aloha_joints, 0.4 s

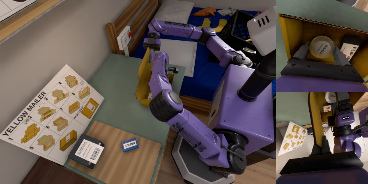R joints 93 50 105 85 -8 -91 -33, 527 -111 191, -13 87 -47, -99 -14 1, 7. L joints 125 -1 64 84 -25 -86 104, 445 -84 30, 0 0 -100, -15 99 0, 78. Torso joints 553. Base. Camera 249 468 751, 33 -50 -80, -89 -44 -10
[2.177, -0.021, 1.124, 1.463, -0.444, -1.508, 1.822, 0.83, 1.626, 0.881, 1.837, 1.487, -0.142, -1.594, -0.584, 0.07, 0.553, 0.000, 0.000, 0.000]

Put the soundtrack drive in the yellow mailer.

[2.160, -0.019, 1.115, 1.475, -0.471, -1.475, 1.817, 0.99, 1.625, 0.881, 1.837, 1.487, -0.143, -1.593, -0.586, 0.00, 0.553, 0.000, 0.000, 0.000]
